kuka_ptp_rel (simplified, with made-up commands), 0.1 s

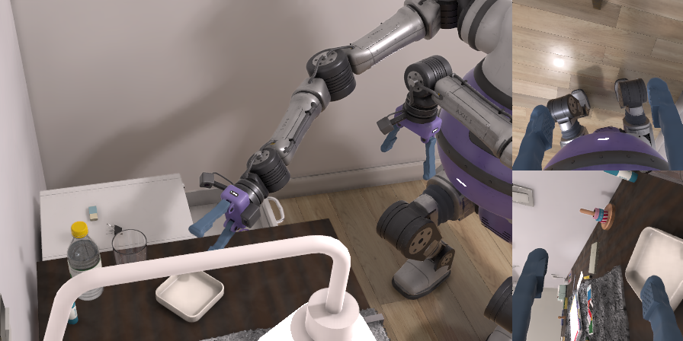R joints 68 15 -70 42 7 -15 -29, 847 -166 301, 95 20 -24, -24 -5 -97, 100. L joints 87 1 -84 96 88 -96 96, 369 -75 323, 0 0 -100, 0 -100 0, 100. Torso joints 13. Camera 1417 551 1286, -53 -54 -65, -75 66 5

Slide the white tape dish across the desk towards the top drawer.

R: PTP_REL {A1 -0.04, A2 -0.03, A3 0.12, A4 -0.07, A5 -0.17, A6 0.12, A7 0.10}
R: GRIP(100.0)
L: PTP_REL {A1 0.00, A2 0.04, A3 0.01, A4 0.05, A5 0.00, A6 0.01, A7 0.01}
